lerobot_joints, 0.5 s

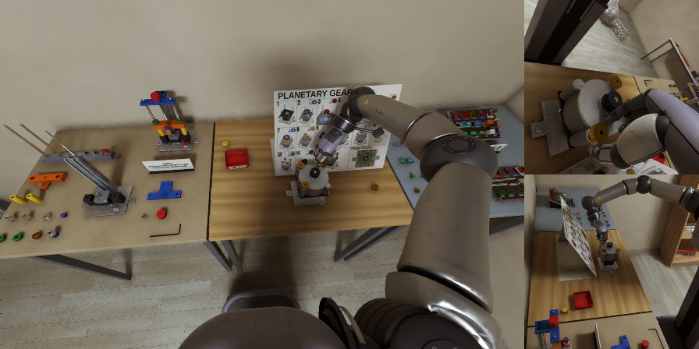R joints 99 41 55 57 145 87 59, 512 -233 135, 0 -1 -100, -56 83 -1, 17, tips 13 18 105, 13 60 106, 5 36 62, -8 34 55. Torso joints 809. Base. Camera 122 -7 669, 55 -4 -83, -7 -100 0
{"j1.pos": 99.3, "j2.pos": 41.0, "j3.pos": 54.8, "j4.pos": 57.1, "j5.pos": 145.3, "j6.pos": 87.5, "j7.pos": 59.4, "grip.pos": 22, "thumb_x.pos": 12.8, "thumb_y.pos": 18.3, "thumb_z.pos": 104.6, "index_x.pos": 12.7, "index_y.pos": 60.4, "index_z.pos": 105.5, "middle_x.pos": 5.1, "middle_y.pos": 36.3, "middle_z.pos": 62.4, "ring_x.pos": -8.3, "ring_y.pos": 34.0, "ring_z.pos": 55.5, "t1.pos": 809.3, "forward.pos": 0.0, "left.pos": 0.0, "turn_left.pos": 0.0}

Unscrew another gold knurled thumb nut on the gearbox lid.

{"j1.pos": 111.9, "j2.pos": 59.9, "j3.pos": 44.8, "j4.pos": 87.5, "j5.pos": 141.5, "j6.pos": 44.3, "j7.pos": 110.6, "grip.pos": 21, "thumb_x.pos": 12.7, "thumb_y.pos": 18.4, "thumb_z.pos": 104.6, "index_x.pos": 12.6, "index_y.pos": 59.3, "index_z.pos": 105.5, "middle_x.pos": 4.7, "middle_y.pos": 36.9, "middle_z.pos": 62.1, "ring_x.pos": -8.3, "ring_y.pos": 34.0, "ring_z.pos": 55.6, "t1.pos": 809.2, "forward.pos": 0.0, "left.pos": 0.0, "turn_left.pos": 0.0}
